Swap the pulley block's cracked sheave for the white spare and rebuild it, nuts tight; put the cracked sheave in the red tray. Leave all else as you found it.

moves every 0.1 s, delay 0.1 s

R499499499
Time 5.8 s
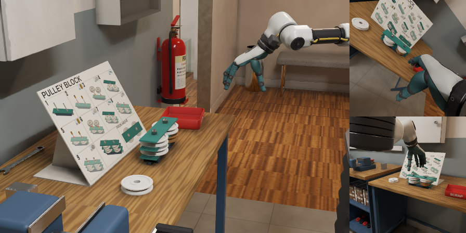C518 R557598628500600500403500526096t515488623i521606624m504606625r487607622l472604602e661555629

Rm500498500
Ri498500500m500481499r500489501l500498501
Ri496500500m500456485r500458494l502476507
Ri495500500m502446462r502437467l506446496
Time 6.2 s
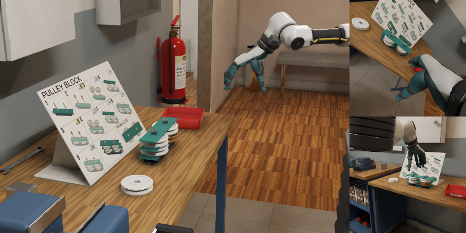C518 R557599628500600500403500526096t515488623i520606624m504592625r487598623l472602604e661556629

R499498498m502461457r503452448l507440467
Ri498500500m502484471l505464455
Rr501497481l501491466
Rm500499494r500500496l500501485
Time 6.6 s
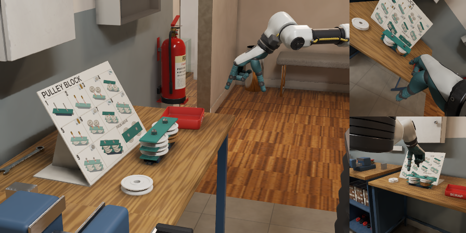C518 R557598628500600500403500526071t515488623i516605624m506544580r490540572l479537569e661556629

Rt500501500i500499500m500500495r500500495
Rt500512501i500489501r500501496
Rt500515501i500487501
Rt500513498i500485494
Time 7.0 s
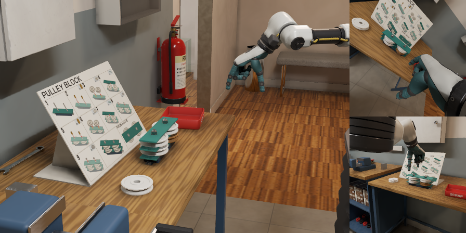C518 R557598628500600500403500526056t515498624i515595625m506543574r490540566l479538560e661556629

Rt500511492i500486486
Rt501512484i501488484
Rt501510486i501490490
Rt500511490i501490496
